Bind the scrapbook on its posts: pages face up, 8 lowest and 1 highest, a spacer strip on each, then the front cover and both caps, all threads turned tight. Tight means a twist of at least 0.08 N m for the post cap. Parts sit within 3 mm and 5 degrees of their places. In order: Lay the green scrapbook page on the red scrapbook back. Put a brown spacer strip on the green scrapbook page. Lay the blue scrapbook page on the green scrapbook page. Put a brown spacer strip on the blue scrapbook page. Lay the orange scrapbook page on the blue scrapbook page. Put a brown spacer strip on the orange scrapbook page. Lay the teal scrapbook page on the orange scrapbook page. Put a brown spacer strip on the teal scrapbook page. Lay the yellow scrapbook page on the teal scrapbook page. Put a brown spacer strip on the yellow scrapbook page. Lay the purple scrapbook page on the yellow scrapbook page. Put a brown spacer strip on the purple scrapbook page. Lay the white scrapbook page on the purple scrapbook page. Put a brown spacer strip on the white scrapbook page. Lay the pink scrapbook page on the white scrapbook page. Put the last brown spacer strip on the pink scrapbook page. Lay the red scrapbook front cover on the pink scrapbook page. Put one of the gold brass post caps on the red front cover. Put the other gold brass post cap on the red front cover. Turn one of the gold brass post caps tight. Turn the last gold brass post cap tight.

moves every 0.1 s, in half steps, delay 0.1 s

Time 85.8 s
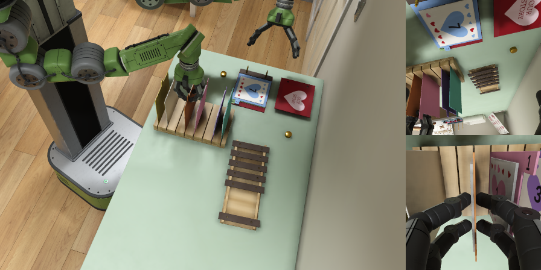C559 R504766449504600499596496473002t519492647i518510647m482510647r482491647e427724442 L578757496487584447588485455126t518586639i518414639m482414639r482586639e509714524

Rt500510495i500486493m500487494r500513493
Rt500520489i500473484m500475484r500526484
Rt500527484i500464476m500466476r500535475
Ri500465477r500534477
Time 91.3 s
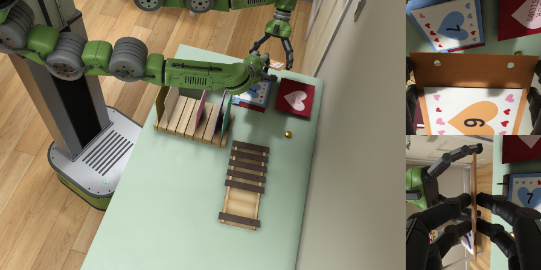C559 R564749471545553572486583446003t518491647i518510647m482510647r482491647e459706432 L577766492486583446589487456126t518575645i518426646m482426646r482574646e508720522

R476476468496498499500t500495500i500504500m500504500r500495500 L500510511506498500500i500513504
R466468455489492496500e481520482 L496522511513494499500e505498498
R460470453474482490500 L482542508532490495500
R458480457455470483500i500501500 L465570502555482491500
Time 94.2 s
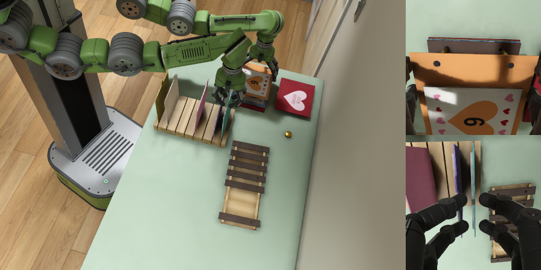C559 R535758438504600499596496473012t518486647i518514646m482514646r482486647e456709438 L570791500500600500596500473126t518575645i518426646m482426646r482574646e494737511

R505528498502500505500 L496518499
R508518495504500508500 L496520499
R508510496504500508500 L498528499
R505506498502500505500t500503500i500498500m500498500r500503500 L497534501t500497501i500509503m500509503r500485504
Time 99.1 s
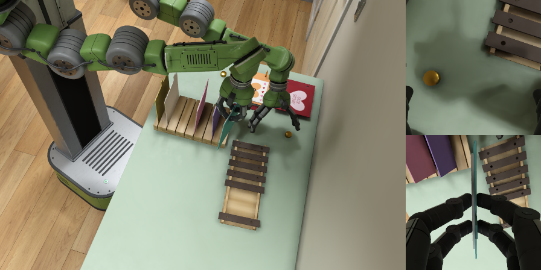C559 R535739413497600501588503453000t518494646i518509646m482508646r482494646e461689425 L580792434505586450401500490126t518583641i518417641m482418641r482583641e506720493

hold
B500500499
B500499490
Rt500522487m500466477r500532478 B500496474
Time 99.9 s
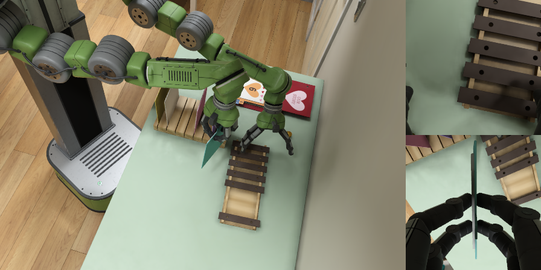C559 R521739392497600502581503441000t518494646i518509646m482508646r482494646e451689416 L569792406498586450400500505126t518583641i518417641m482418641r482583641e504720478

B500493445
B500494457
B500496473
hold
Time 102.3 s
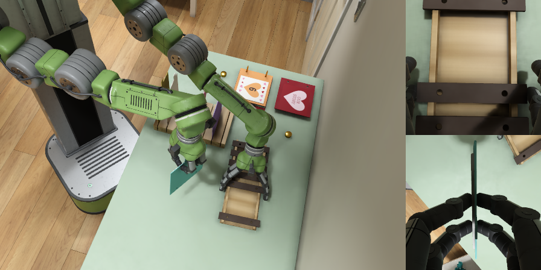C559 R502739370498600502570503429000t518494646i518508646m482508646r482494646e435688404 L552800377490587451402500521126t518573646i518428647m482424645r482574646e500721454

L494496504t500501500i500497499m500504502r500499501
hold
Lm500505502r500498501
hold
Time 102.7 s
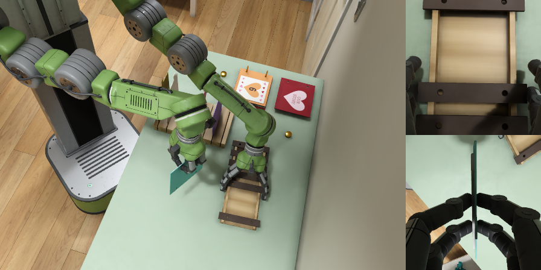C559 R502739370498600502570503429000t518494646i518508646m482508646r482494646e435688404 L552800377490587451402500521126t518572647i518430648m482424646r482575646e500721454

Lm500506502r500496501
Lm500506502r500495501
Lm500506502
Lm500506502r500494502
Lm500507502r500494502
L495492502r500493503
L495482502m500507503e500502500
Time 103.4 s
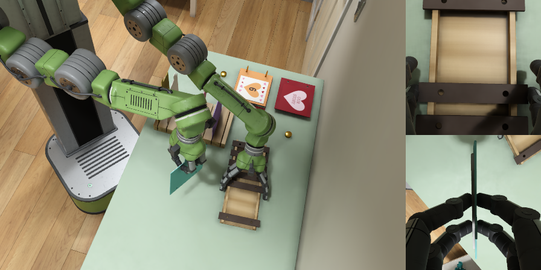C559 R502739370498600502570503429000t518494646i518508646m482508646r482494646e435688404 L552800377490587451402501521126t518573646i518428647m482426646r482575645e500721454

L500468513501500503500m500507503r500492503e497508507
L506452530503498503500m500508503
L516446559504498506500r500491503
L528452591505498510500e516494544
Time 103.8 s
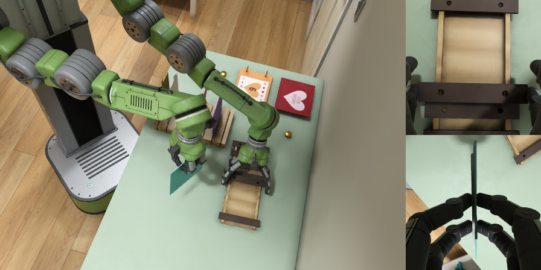C559 R502739370498600502570503429000t518494646i518508646m482508646r482494646e435689404 L553793382489587452402499520126t518573646i518428647m482426646r482575646e498723457

L531460612505498510500m500509503r500491503e519508552
L530466620505498510500r500490503
L529470624505500508500m500510503
L524472624505500508500r500490504
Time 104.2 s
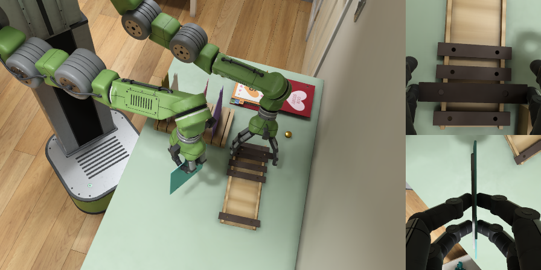C559 R502738371498600502570503429000t518494646i518508646m482508646r482494646e435688404 L560785406484588455402491518126t518573646i518428647m482425646r482574646e500723468

L522476625r500490504
L519480627502502505500m500511503
L517484626r500489504
L516486628501502503500m500511504r500488504
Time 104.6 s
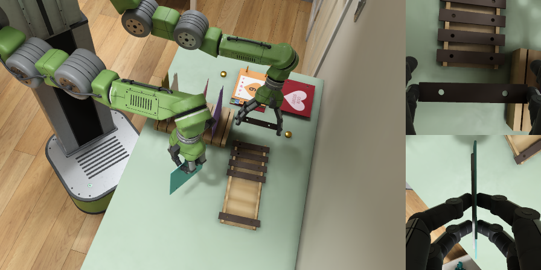C559 R502739370498600502570503429000t518494646i518508646m482508646r482494646e435688404 L565780433480588456402487518126t518573646i518428647m482426646r482575646e502722480

L514492629500504500500
L512496628r500487504
L510500628499504497500m500512504
L508502627500504496500r500487504e511502555
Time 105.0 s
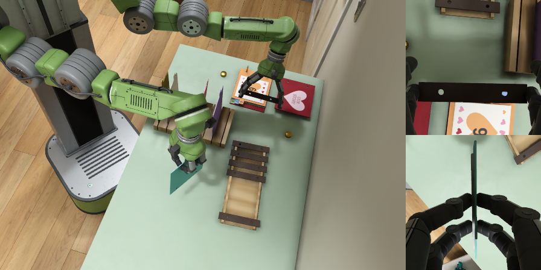C559 R502739371498600502570503429000t518494646i518508646m482508646r482494646e434688404 L568779461480588456403488520126t518573646i518428647m482426646r482574646e503720493

L508508627498504495500r500487504
L507514624496506492500m500513504
L507520624495506490500
L504526621495508490500m500514504r500486504
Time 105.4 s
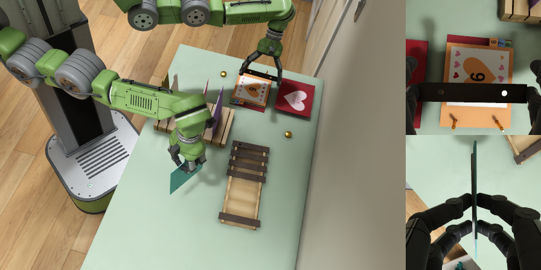C559 R502738370498600502570503429000t518494646i518508646m482508646r482494646e435689404 L571782489483587454403493524126t518573646i518428647m482425646r482574646e505721506

L502522599495506490500
L500516564498504493500
Rt500521488m500466476r500532479 L499508532500502496500m500515505
Lr500486504
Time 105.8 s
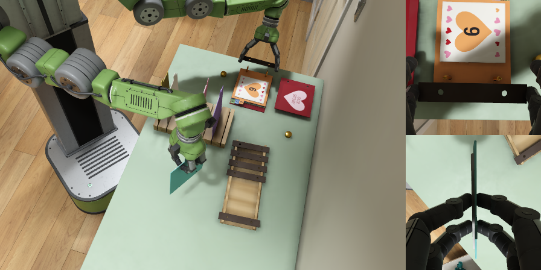C559 R502738371498600502570503429000t518494646i518508646m482508646r482494646e434689404 L572787507486586452404500528126t518573646i518428647m482426646r482574646e506722517

hold
Lm500516505
Lr500485504
Lm500517505
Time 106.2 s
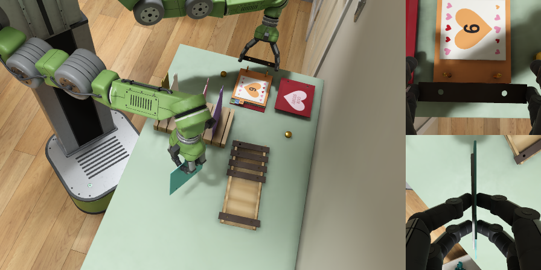C559 R502739370498600502570503429000t518494646i518508646m482508646r482494646e434689404 L572787507486587452404500528126t518573646i518428647m482426646r482574646e506723517

hold
L498498499r500485505
Lm500518505
hold
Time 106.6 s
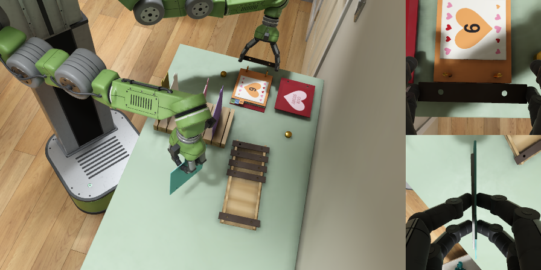C559 R502739371498600502570503429000t518494646i518508646m482508646r482494646e435689404 L572787507486587452404500528126t518573646i518428647m482426646r482574646e506722517

Lm500518505r500484505
Lr500483505
L496498499e504490500
L493498491m500518505e500492494
L490496481r500482505e493502489
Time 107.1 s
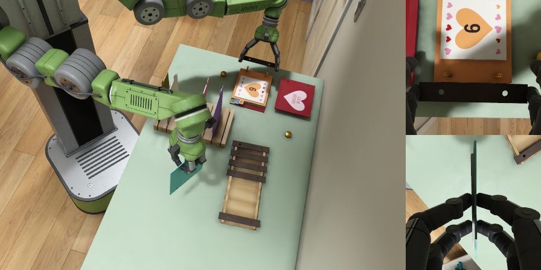C559 R502738370498600502570503429000t518494646i518508646m482508646r482494646e434688404 L572787507486587452404500528126t518573646i518428647m482426646r482574646e506722517

L488500474e490514486
L490504475501500498500e490514486
L493510485m500519505r500481505
L496514494
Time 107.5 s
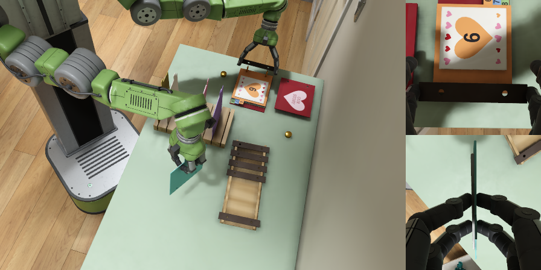C559 R502739370498600502570503429000t518494646i518508646m482508646r482494646e434688404 L570788503486587452404500528126t518573646i518428647m482426646r482574646e504724514

L496518500
L497520501
L497528501r500481505
L496532500t500502499i500497499m500517505r500483505
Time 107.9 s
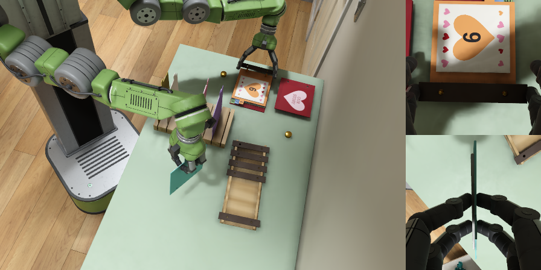C559 R502739371498600502570503429000t518494646i518508646m482508646r482494646e434688404 L570792502486587452404501528126t518573646i518428647m482426646r482574646e504726514

L496528500t500508496i500491496m500510503r500490503
L497516501t500513493i500486492m500502499r500499499
L497506501t500512493i500487492m500498497r500503497
Lm500495496r500505496
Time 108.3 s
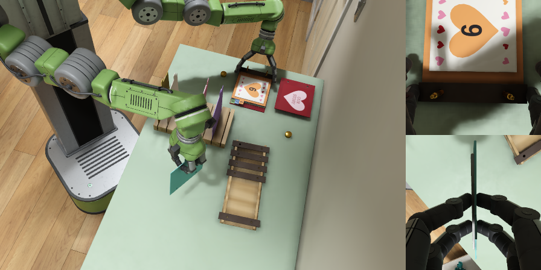C559 R502739370498600502570503429000t518494646i518508646m482508646r482494646e434688404 L570798502486587452404501528126t518580643i518420643m482426646r482575646e505728514

Li500496497m500493495r500506495
Lt500501499m500491495r500509495
Lm500491496r500509496
hold
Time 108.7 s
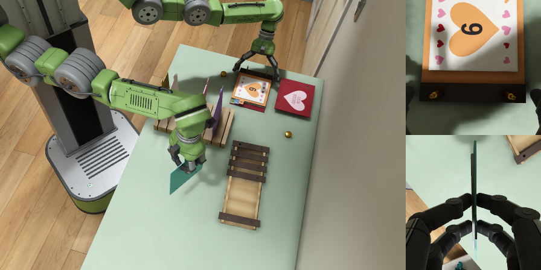C559 R502739370498600502570503429000t518494646i518508646m482508646r482494646e434688404 L570799502487587452404501528126t518588638i518412638m482419640r482581640e505728514

R500496506503504497500 L496494499m500496499
R514492525510514491500e502510501 L496484500
R532486546518528481500 L497466501499504497500
R551488568531542473500 L500440500499516491500t500496503i500505503m500506503r500495503
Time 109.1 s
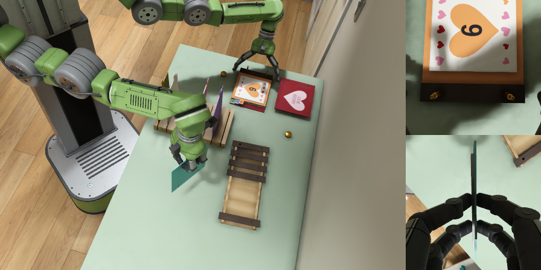C559 R504738373501600506567504426000t518494646i518508646m482508646r482494646e435689404 L570797502487587452404501528126t518588638i518412638m482412638r482587638e504727514

R565490584542552467500 L501420496498532482500t500499500i500501500m500502501r500501500
R570498588551556468500 L505410493498550471500t500497502i500505503m500507504r500495503
R568506587557554472500e488554510 L506408489496564464500t500501500i500499500m500499500r500501500
R567514585562550476500e489562511 L506410483496572460500
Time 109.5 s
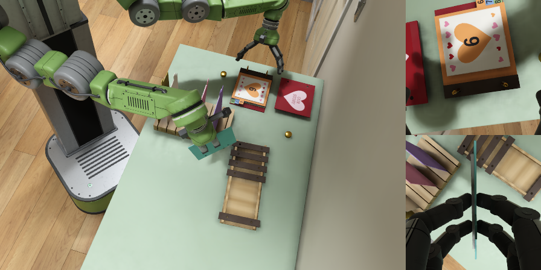C559 R518736390528592528538517409000t518494646i518508646m482508646r482494646e432694406 L571782501488588455414514549126t518586639i518415639m482416640r482586639e503723513

R565518584566546478500e489564513 L504416478497572463500
R563518583569542481500e490560515 L503420475499572463500
R557520581573536487500e496562516 L502424471499572463500t500499500e506462483
R555516582576530490500e503554516 L500430466498572465500i500501500e505460481
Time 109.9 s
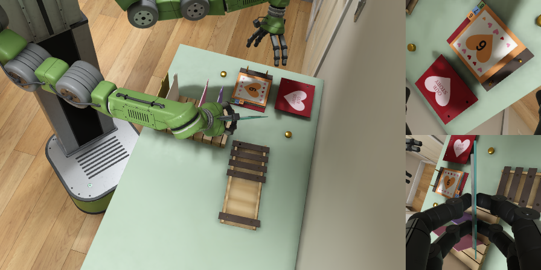C559 R534739409554566553512556418000t518494646i518508646m482508646r482494646e430706409 L573764497491591459459534585126t518587639i518413639m482415640r482586639e503718510

R551510581576524490500e508542520 L499434461497572467500e503464480
R544504576567518491500 L499440457498574465500e502468477
R536498565552512492500 L498444454500574466500e499468474
R519496541530506494500 L494448453499574468500e499474474
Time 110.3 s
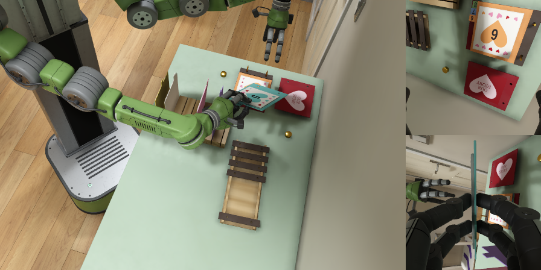C559 R546741427568529568503590458000t518494646i518508646m482508646r482494646e431716413 L574750489494593463520538590126t518586639i518415639m482414640r482586639e503710505

R504498518512502496500 L495452451499574468500e502480473
L494458449501574468500e500484472
L492464446501574468500e500488472
R496496500 L492470446501574468500e500490472
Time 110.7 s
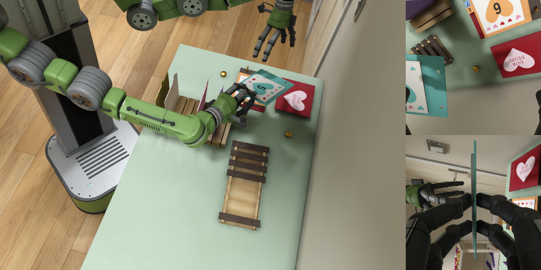C559 R549740432570518569505595470000t518494646i518508646m482508646r482494646e433718415 L574740478497594466573525563126t518586639i518415639m482414640r482586639e502705499

L492476448501574468500e500496472
L494482449503574469500e498498471
L493488450502576471500e499498474
L492492452502576471500e496500475
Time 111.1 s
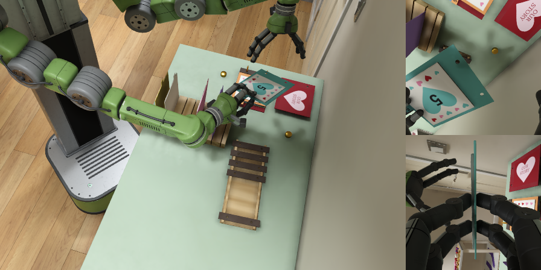C559 R549740432570518569505595470000t518494646i518508646m482508646r482494646e433717415 L573735466501595468599504513126t518586639i518415639m482414640r482586639e501703493

L491498456504576472500e496508475
Re503498499 L489504460504576472500e499516478
L492508465503568474500
L494508476503552480500
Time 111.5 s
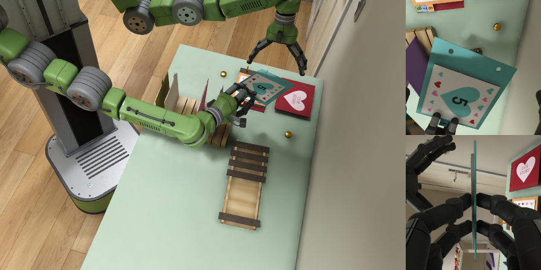C559 R549740432570518569505595470000t518494646i518508646m482508646r482494646e433718415 L572735456503595470589484457126t518586639i518415639m482414640r482586639e500705488

L494506487502532488500
L495502496501514496500
hold
hold
